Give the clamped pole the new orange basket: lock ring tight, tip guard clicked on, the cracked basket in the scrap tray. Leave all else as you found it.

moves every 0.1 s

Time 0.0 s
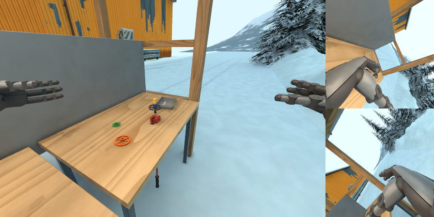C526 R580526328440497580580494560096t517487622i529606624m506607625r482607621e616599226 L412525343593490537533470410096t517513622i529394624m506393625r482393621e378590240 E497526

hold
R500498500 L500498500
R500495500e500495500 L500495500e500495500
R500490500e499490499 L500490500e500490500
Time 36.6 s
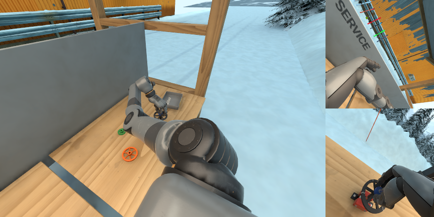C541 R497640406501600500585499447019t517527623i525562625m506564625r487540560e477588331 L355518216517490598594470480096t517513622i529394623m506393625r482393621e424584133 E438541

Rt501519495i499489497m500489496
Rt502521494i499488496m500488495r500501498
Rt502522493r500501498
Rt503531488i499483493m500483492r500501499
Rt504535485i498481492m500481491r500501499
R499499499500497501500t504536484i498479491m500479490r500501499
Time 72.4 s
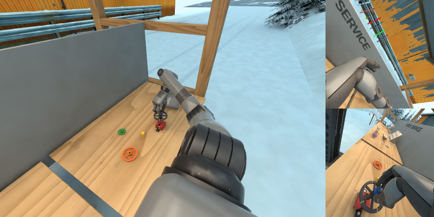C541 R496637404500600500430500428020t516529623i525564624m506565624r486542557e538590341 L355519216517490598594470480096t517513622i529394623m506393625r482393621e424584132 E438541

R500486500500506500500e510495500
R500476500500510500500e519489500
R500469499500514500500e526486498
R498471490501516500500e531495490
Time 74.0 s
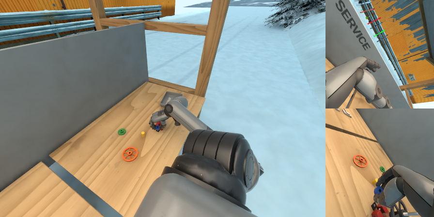C541 R492645376497599514400496505020t516529623i525565624m506566624r486543557e568609299 L355519216517490598594470480096t517513622i529394623m506393625r482393621e424584133 E438541

R498534493492515499500
R498535494493516499500
R499535495494516499500
R500533497497515499500
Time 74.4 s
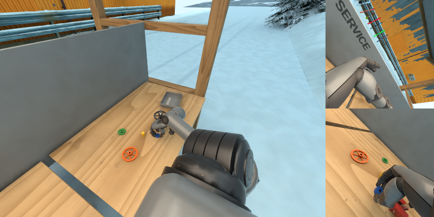C541 R491660373500600502404499529020t516529623i525565624m506566624r486543557e563614293 L355519216517490598594470480096t517513622i529394623m506393625r482393621e424584133 E438541

R500530499499513499500t503518495
R500521499500509500500
R500512500500506500500
R500506500
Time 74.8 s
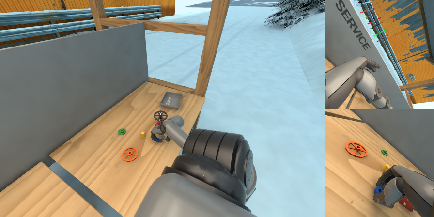C541 R491671372500600500411501546020t517529623i525565624m506566624r486543557e560617288 L355519216517490598594470480096t517513622i529394623m506393625r482393621e424584133 E438541

hold
hold
R500500500500499500500t501509498i500497499m500495498
Rt500499500i500499500m500499500
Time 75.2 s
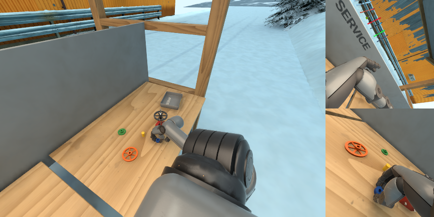C541 R491672372501600500411501546021t516529623i525565624m506566624r486543557e559617288 L355519216517490598594470480096t517513622i529394623m506393625r482393621e424584133 E438541

Ri500501500m500501500
R501499500t500499500i500502500m500502500
R501493500500501500500t500499500i500502500m500502500
R500485501501503500500t500498500i500503500m500503500
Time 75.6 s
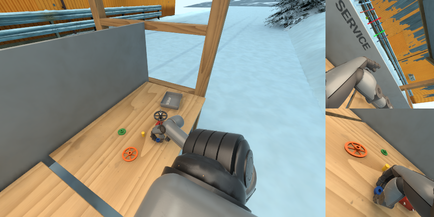C541 R491670372501600500411501547025t516527623i525567624m506569624r486543557e560617288 L355519216517490598594470480096t517513622i529394623m506393625r482393621e424584133 E438541

R500472502503506501500t500490500i501509501m500508500r500498504e499502491
R501461503506507502500t500485500i501515501m500513500r500498506
R502457504510507504500t500482500i502518501m500516500r500498507
R502458505514507505500t500482500i502519500m500517500r500499505
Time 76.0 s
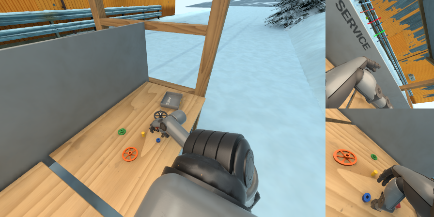C541 R492653374497599512417491555057t516510624i527585625m506584625r487541563e560617283 L355519216517490598593470480096t517513622i529394623m506393625r482393621e424584133 E438541

R502457507515507505500t500486500m500513500r500499504
R502455509512508504500m500508500e501499491
R503455516505508503500e501499513
R503459525497508501500r500500501
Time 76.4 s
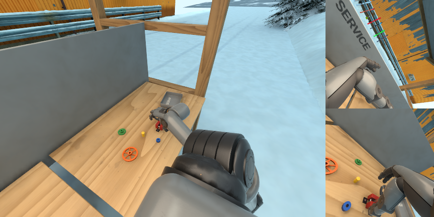C541 R493634381494597525425479562079t516499624i528594625m506594625r487540566e561617281 L355519216517490598594470480096t517513622i529394623m506393625r482393621e424584133 E438541

R504470535490508499500
R505482541486507497500
R506491543485507497500
R506497541487507497500
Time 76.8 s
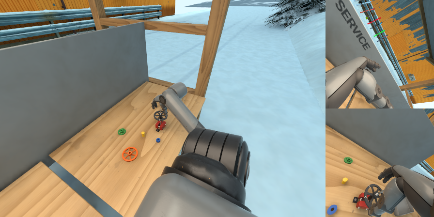C541 R495627397499600505432496573079t516499624i528594625m506594625r487540567e556614304 L355519216517490598594470480096t517513622i529394623m506393625r482393621e424584132 E438541

R505499531492505498500
R504499519497503500500
R502500509500502500500
hold
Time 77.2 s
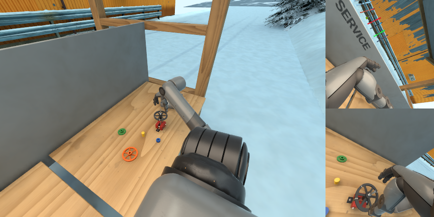C541 R497627405500600499435501576079t516499624i528594625m506594625r487540567e553611315 L355519216517490598594470480096t517513622i529394623m506393625r482393621e424584133 E438541

R500500500
hold
R500501500t501503500i500497500m500497500
R498506499t501508500i499492500m500492500
R497512499t500512500i499488500m500488500
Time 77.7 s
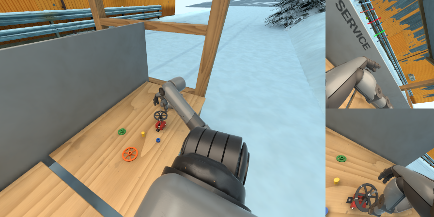C541 R496628404501600500435500576073t517502624i528591625m506591625r487540567e553611314 L355519216517490598594470480096t517513622i529394623m506393625r482393621e424584133 E438541

R496518499t500512500i499488500m500488500
R497523499501500501500t500511500i499488500m500488500
R499525499t500510500i499488500m500488500
R500524499500500500500t500509500i499488500m500488500
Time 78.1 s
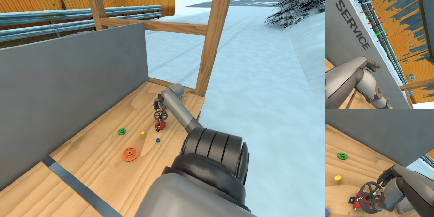C541 R495637404500600501435499576043t517516624i526576625m506576625r487540567e552613311 L355519216517490598594470480096t517513622i529394623m506393625r482393621e424584133 E438541

R500518500t500509500i499487500m500488500
R500512501t500509500i499487500m500488500
R500505500t500510500i499491500m500489500
Rt500511500i499494500m500494500
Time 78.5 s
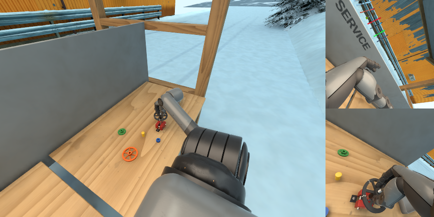C541 R495643404500600500435500576018t517527624i525561625m506562625r487540567e552614310 L355519216517490598594470480096t517513622i529394623m506393625r482393621e424584133 E438541

Rt500501500i500498499m500498499
Rt501504498i500496498m500496497r500500499
Rt501508496i499494497m500494496r500500497
Rt501510497i499493498m500493497
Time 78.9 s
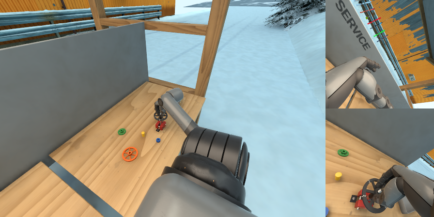C541 R495643404500600500435500576016t517528623i525560624m506561625r487540566e552614309 L355519216517490598594470480096t517513622i529394623m506393625r482393621e424584132 E438541

Rt501510497r500500497
R501492499500502500500t501508498i500495499m500495498r500500497
R500484499500504500500t501507498r500500497
R500473499500506500500t501508498m500494498r500500497
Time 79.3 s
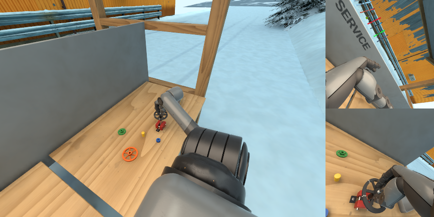C541 R495641404500600500436500577015t517529623i525560625m506561625r487540562e552614310 L355519216517490598594470480096t517513622i529394623m506393625r482393621e424584132 E438541

R501466500500508500500t501506499m500495498r500500497
R500462500500510500500i500496499
R501463503501510500500r500501498
R506470515505511501500t500508498r500501498
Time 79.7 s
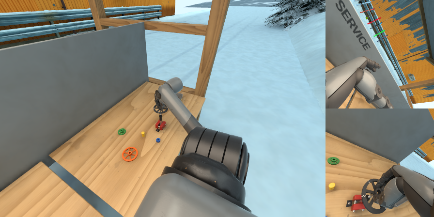C541 R495625405500600501448499586016t517527623i525559625m506560624r487540559e550613314 L355519216517490598594470480096t517513622i529394623m506393625r482393621e424584133 E438541

R511480528509511502500
R513489534512510503500r500501499
R513495533514510503500
R513498532515510503500t501509498i500495498r500502499
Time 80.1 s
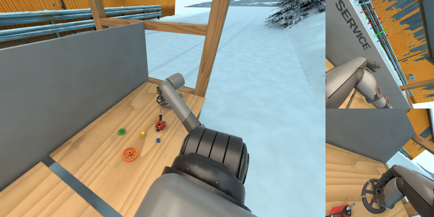C541 R500618418497598517463483591016t517528623i525559625m506560624r487542557e548612316 L355519216517490598594470480096t517513622i529394623m506393625r482393621e424584133 E438541

R512499533515510503500t501511497m500495498
R514499537514511503500i500495498
R516499543511512504500
R517498548506512504500
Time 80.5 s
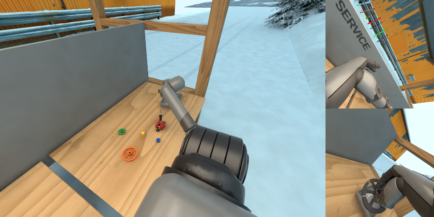C541 R506617435497593536479464591015t517528623i525559624m506561624r486543556e543613318 L355519216517490598594470480096t517513622i529394623m506393625r482393621e424584133 E438541

R517497550502513503500
R517496551500514503500
R516496550498513503500
R515496548498512503500
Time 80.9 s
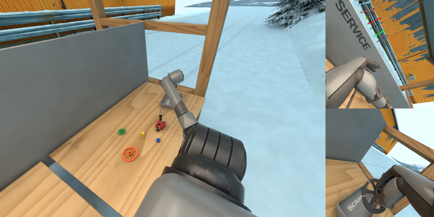C541 R514616457499593536499464593015t517528623i525559624m506561624r486543556e532604333 L355519216517490598594470481096t517513622i529394623m506393625r482393621e424584132 E438541

R515496544499512503500
R512497533499509503500
R508498521500506502500
R503499509
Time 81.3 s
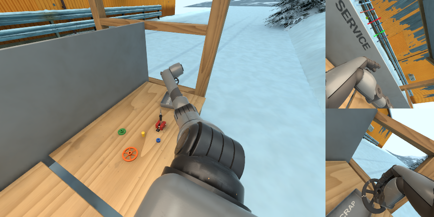C541 R519615472500594534513466593015t517528623i525559624m506561624r486543556e524590344 L355519216517490598594470481096t517513622i529394623m506393625r482393621e424584132 E438541

R501499502
Rt500506499i500496499m500497499
R500500500
hold
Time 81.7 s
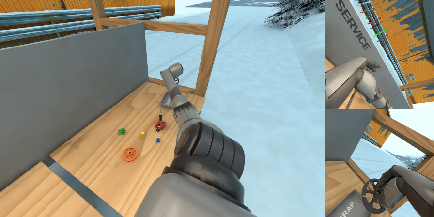C541 R520614473500594535514466593016t516527623i525559625m506561625r486543556e524589345 L355519216517490598594470480096t517513622i529394623m506393625r482393621e424584133 E438541

R500504500 L500503500
R500509500e500509500 L500509500e500509500
R500516500e500517500 L500516500e499516500
R500521500e500521500 L500521500e500521500
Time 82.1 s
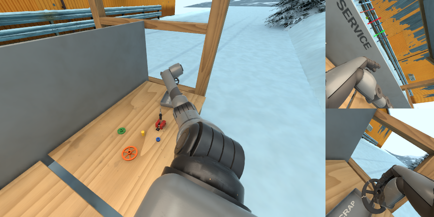C541 R519615473500594535514466593016t516527623i525559625m506561625r486543556e523589345 L355519216517490598594470480096t517513622i529394623m506393625r482393621e424584133 E438541

R499524500e500521500 L500525500e502523500
R500525500e500521499 L500525500e502523500
R500522500e500521500 L500522500e500521500
R500521500e500521500 L500522500e500521500
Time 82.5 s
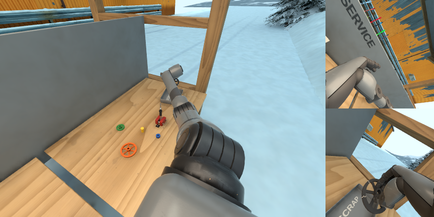C541 R520616473500594535514466593016t516527623i525559625m506561625r486543556e523591345 L355520216517490598594470480096t517513622i529394623m506393625r482393621e425586133 E438541

R500520500t501508498i500497499e500521500 L500520499e499520500
R500521500e500521500 L500521499e500521500
R500521500e500521500 L500521500e500521500
R500520499e500521500 L500520500e500521500
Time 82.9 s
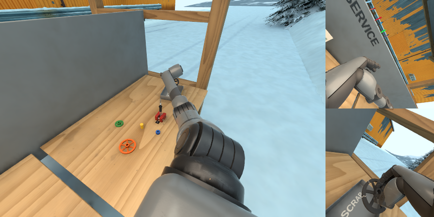C541 R519616473500594535514466593016t516528623i525559625m506561625r486543556e523590345 L355521216517490598593470480096t517513622i529394623m506393625r482393621e425586133 E438541

R500519499e500520500 L500519500e499519500
R501519500e500520500 L500519500e500520500
R501520500e500520500 L500520500e500521500
R500519500e500520500 L500519500e500520500
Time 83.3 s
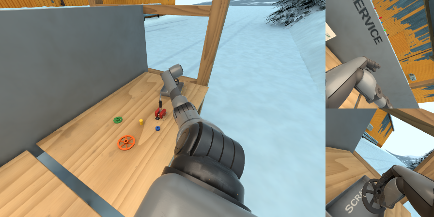C541 R520616473500594535514466593016t516528623i525559625m506561625r486543556e523591345 L355520216517490598594470480096t517513622i529394623m506393625r482393621e424586133 E438541

R499518500e500519500 L500518500e499518500
R500514500e500519501 L500514499e498516500
R500508500e500513501 L500508499e498510500
R500502500
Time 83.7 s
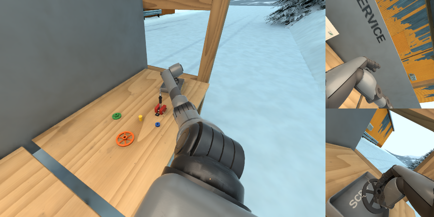C541 R520615473500594535514466593016t516528623i525559625m506561625r486543556e524589345 L355519216517490598593470480096t517513622i529394623m506393625r482393621e424584133 E438541

L501500500
hold
hold
hold
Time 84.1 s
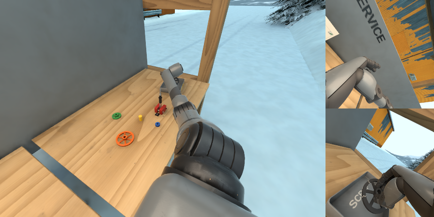C541 R519615473500594535514466593016t516528623i525559625m506561625r486543556e523589345 L355519216517490598594470480096t517513622i529394623m506393625r482393621e424584133 E438541

R500505499
R500510498
R500519497
R500525498
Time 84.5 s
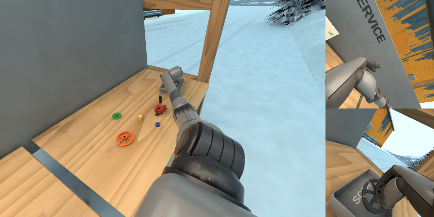C541 R519621472500594535514466593016t516528623i525559625m506561625r486543556e523591344 L355519216517490598594470480096t517513622i529394623m506393625r482393621e424584133 E438541

R501526499
R500523500
R500517499
R500510499
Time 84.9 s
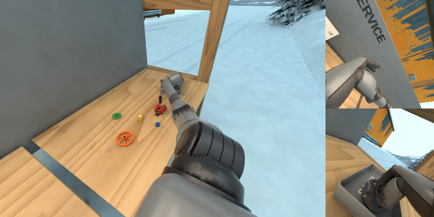C541 R519628472500594535514465593016t517530622i525561625m506563625r486543556e522592344 L355519216517490598594470480096t517513622i529394623m506393625r482393621e424584133 E438541

R500509499499500500500t501506499i499493498m500494498
Rt501506499i499491497m500491496
Rt501506499i499490497m500490496
hold
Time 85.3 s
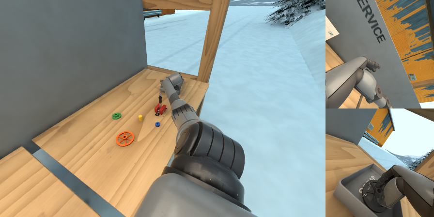C541 R519629472500594534514466593015t517531622i525562625m506563626r486543556e522591344 L355519216517490598594470480096t517513622i529394623m506393625r482393621e424584133 E438541

Rt501504499i499492497m500492497
Rt500501500i500498499m500498499
R500506500500499499500t500499500i500501500m500501500
Ri500503501m500502500
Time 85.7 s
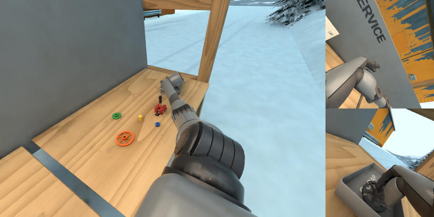C541 R519630472500594534513466593014t518532622i525561625m506563625r486543556e522591344 L355519216517490598594470480096t517513622i529394623m506393625r482393621e424584133 E438541

Rt500497500i500504501m500504501
Rt500496500i500504500m500504500
Rt499491501i501507500m500507500r500499502
Rt499485501i501511499m500509499r500499505
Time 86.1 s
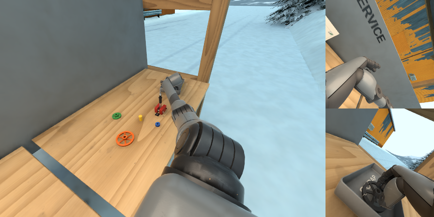C541 R519630472500594534513466593020t518530622i525566625m506568626r486543557e522592344 L355519216517490598594470480096t517513622i529394623m506393625r482393621e424584133 E438541

Rt499483502i501508499m500506499r500499505
R500499500t499482502r500499505 L500497501
R500495500t499483502r500499505e500493500 L500492501e500492500
R501489500t499487501r500499504e500484500 L500485501e501485500
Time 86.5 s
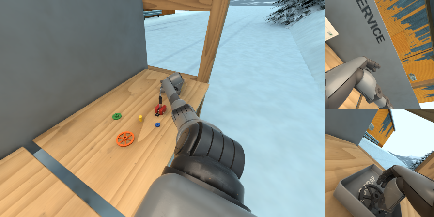C541 R519629472500594534513466593045t517512624i526574624m506574625r487541564e522592344 L355518216517490598593470480096t517513622i529394623m506393625r482393621e424585133 E438541

R501481500t499492500r500499503e500479500 L500479501e501479500
R501474500t500506500e501478500 L501475499e499476500
R500472499t500511500e501479500 L500474499e498476500
R500474500t501511500r500500501e501479500 L500475499e498476500
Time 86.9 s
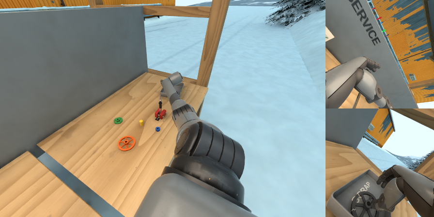C541 R519628472500594534513466593042t516516624i526574624m506574625r487540566e522593344 L355517216518490598593470480096t517513622i529394623m506393625r482393621e423584133 E438541

R500480500e500480500 L500480500e500479500
R500481500t500503500e500480500 L500481500e501481500
R500480500e500479500 L500480500e500480500
R500479500e500479500 L500479500e500479500
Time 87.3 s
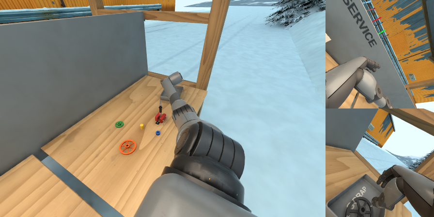C541 R519628472500594534513466593038t517520624i526574624m506574625r487540567e523593343 L355517216517490598594470480096t517513622i529394623m506393625r482393621e423584133 E438541

R500480500e500479500 L500480500e500480500
R500479500e500480500 L500479500e500480500
R500480500e500480500 L500481500e500481500
R500480500e500480500 L500480500e500480500
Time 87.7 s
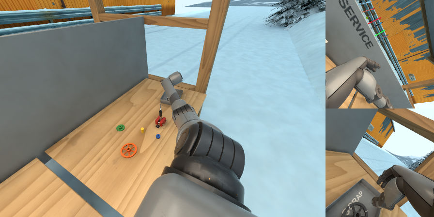C541 R519628472500594534513466593037t517520624i526574624m506574625r487540567e523593344 L355517216517490598593470480096t517513622i529394623m506393625r482393621e423584133 E438541

R500481500e500480500 L500481500e501480500
R500482500e499480500 L500482500e501481500
R500485499e499480500 L500485499e503484500
R500491499e499485500 L500491499e503489500
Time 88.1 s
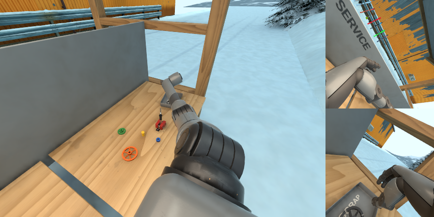C541 R519630472500594534513466593037t517520624i526574624m506574625r487540567e522593344 L355518216517490598594471481096t517513622i529394623m506393625r482393621e423585133 E438541

Re499494500
hold
L500499501
hold
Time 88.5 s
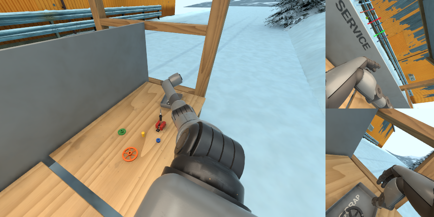C541 R519630472500594534513466593037t517520624i526574624m506574625r487540567e522592343 L355519216517490598594470480096t517513622i529394623m506393625r482393621e424584133 E438541

hold
R497498494500499500500t500496500i500504500m500505500
R492498485500497499500t500490500i501510500m500510500
R484498472501495498500t500485500i501515500m500515500
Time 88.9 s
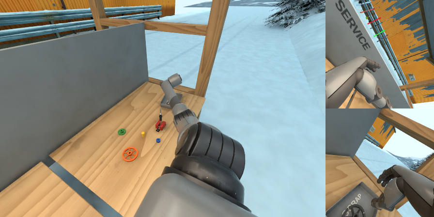C541 R517630467500594534509466593050t517514624i527580624m506581625r487540567e524596340 L355519216517490598594470480096t517513622i529394623m506393625r482393621e424584132 E438541

R478496461502493498500t500483500i502517501m500516500
R476495455502491499500i501511500
R474495452502490499500
R473496451502490499500
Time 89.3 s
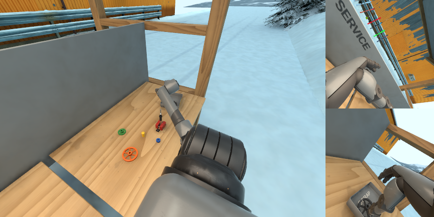C541 R506628448497592538496462592078t516500624i528594625m506594625r487540567e531611325 L355519216517490598594470480096t517513622i529394623m506393625r482393621e424584133 E438541

R472496452501490499500m500501500e516520467
R472497453500490499500e515515471 L500500500
R472497453499490499500e512512473
R471498452498490499500e510510474
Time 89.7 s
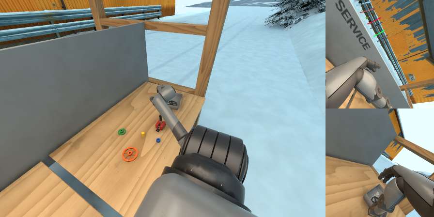C541 R494626427493592538482461591079t516499624i528594625m506595625r487540567e537619311 L355519216517490598594470480096t517513622i529394623m506393625r482393621e424584133 E438541

R471499452498490499500
R472500452498490499500
R472500453498490499500
R471502453498490500500
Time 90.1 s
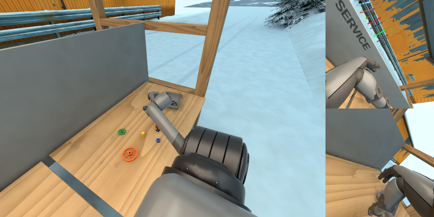C541 R483626409490593535471463588079t516499624i528594625m506595625r487540567e540622300 L355519216517490598594470480096t517513622i529394623m506393625r482393621e424584133 E438541

R471506453498490500500
R472512454499490500500
R473518455499490500500e510501475
R474524458498490499500e520496483
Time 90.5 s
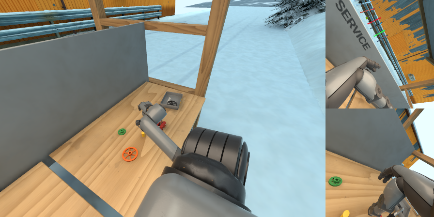C541 R470632386485594532457465583079t516499624i528594625m506595625r487540567e543624289 L355519216517490598593470480096t517513622i529394623m506393625r482393621e424584133 E438541

R476528460497489499500e518496487
R477531463493490497500e509498492
R477530465489491494500
R477528467487491492500
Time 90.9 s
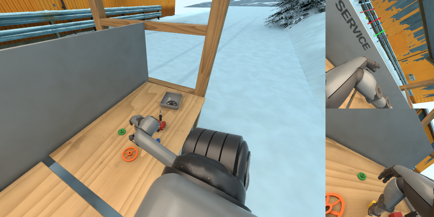C541 R459645369487597519443477579079t516499624i528594625m506595625r487540567e547623285 L355519216517490598594470480096t517513622i529394623m506393625r482393621e424584133 E438541

R478527469486491491500
R478526469487491491500
R479525469490491492500
R485520475494494495500
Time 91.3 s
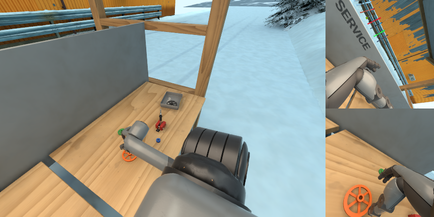C541 R451656355499600502432498573079t516499624i528594625m506595625r487540567e542624289 L355519216517490598594470480096t517513622i529394623m506393625r482393621e424584133 E438541

R491512484497496498500
R496505492
R499502498
hold
